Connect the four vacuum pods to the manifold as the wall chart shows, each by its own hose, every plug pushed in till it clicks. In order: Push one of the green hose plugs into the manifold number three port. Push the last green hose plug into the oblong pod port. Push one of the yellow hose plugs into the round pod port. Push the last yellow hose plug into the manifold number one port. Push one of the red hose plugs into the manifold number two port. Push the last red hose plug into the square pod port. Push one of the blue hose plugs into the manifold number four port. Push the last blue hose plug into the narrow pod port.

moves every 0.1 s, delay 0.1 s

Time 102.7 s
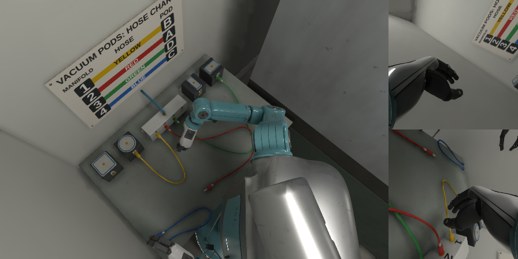C570 R485768329466592517477510403025t515527624i524566626m507566625e573731343 L464726231413539529529589466026t515474624i524433626m506433625e572742169

R535500455496469488500e491493513
R534501454498469488500e484496511
R534501454499469488500e479500508
R534501455500470488500e476505502
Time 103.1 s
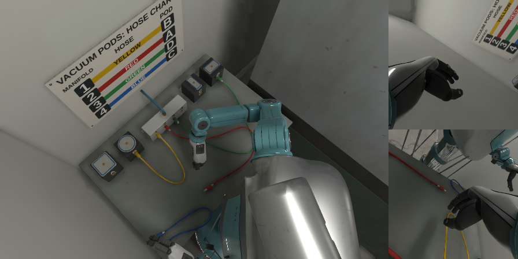C570 R500769309477597500523506403024t515527624i524566626m507566625e571727348 L464726231413539529529589466026t515474624i524433626m506433625e572742170

R533503457501473489500e476510495
R529508460501479492500e484513489
R525512466501487495500e494513486
R518511475500494498500
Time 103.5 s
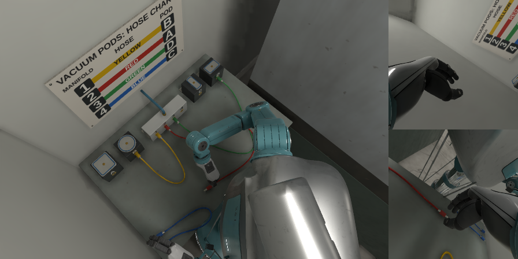C570 R514771292491600496555502417024t515527624i524566626m507566625e562731347 L464726231413540529529589466026t515474624i524433626m506433625e572742170

R511509485500498499500
R505505493
hold
hold
